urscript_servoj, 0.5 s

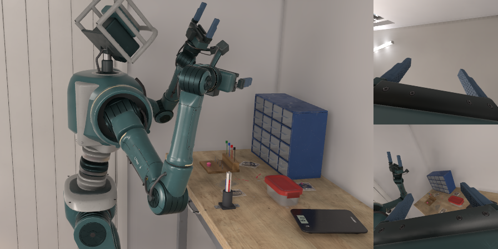R joints 24 56 52 118 -62 88 2, 319 -362 1401, 67 74 -7, 73 -67 -15, 110. L joints 60 28 -26 123 -37 -14 39, 412 113 1559, 28 -41 87, -14 87 46, 110. Torso joints 487. Base. Camera -115 -1514 1576, 26 93 -25, 96 -26 3
servoj([0.4245, 0.9759, 0.9058, 2.0509, -1.0890, 1.5429, 0.0335]) # right
rq_move(0) # right
servoj([1.0391, 0.4925, -0.4494, 2.1461, -0.6429, -0.2419, 0.6767]) # left
rq_move(0) # left
set_torso([0.487])
set_base([0.000, 0.000, 0.0000])

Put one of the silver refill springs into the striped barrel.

servoj([1.0112, 0.7666, -0.6379, 2.1589, -1.2375, 0.4010, 0.8620]) # left
set_base([0.000, 0.000, 0.0001])
